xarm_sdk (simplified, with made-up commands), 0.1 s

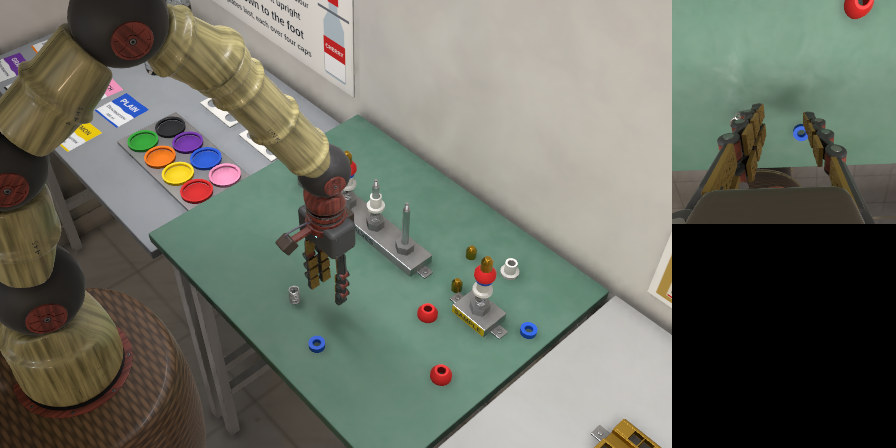R 464 -103 102, 1 1 -100, -1 -100 -1, 47. Base. Camera -88 -809 1203, 43 53 -73, 76 -65 -3
arm.set_servo_cartesian([464.4, -102.6, 102.1, -179.5, -0.4, -0.4])
arm.set_gripper_position(301)
base.move(0.0, 0.0, 0.0)

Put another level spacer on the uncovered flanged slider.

arm.set_servo_cartesian([423.9, -123.3, 70.7, -180.0, -0.3, -0.4])
